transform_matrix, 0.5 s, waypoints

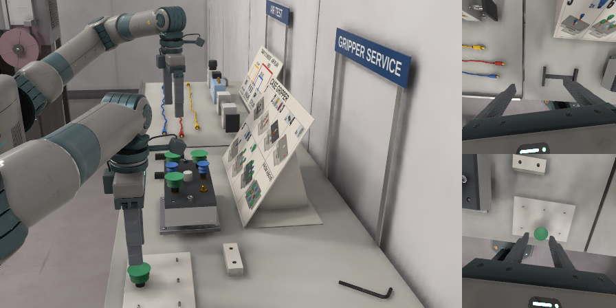R 437 -255 87, 0 1 -100, 8 -100 -1, 54. L 467 398 163, 0 0 -100, 30 -95 0, 127. Base. Camera 570 -1010 584, 5 92 -38, 100 -5 1
right matrix: 0.996 0.084 0.005 0.437 0.084 -0.996 0.010 -0.255 0.006 -0.009 -1.000 0.087; gripper: 0.054
left matrix: 0.955 0.297 -0.005 0.467 0.297 -0.955 0.002 0.398 -0.004 -0.003 -1.000 0.163; gripper: 0.127
base: 0.000 0.000 0.000

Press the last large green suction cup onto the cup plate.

right matrix: 0.996 0.084 0.003 0.438 0.084 -0.996 0.003 -0.260 0.003 -0.003 -1.000 0.068
left matrix: 0.955 0.297 -0.006 0.468 0.297 -0.955 0.002 0.399 -0.005 -0.004 -1.000 0.162
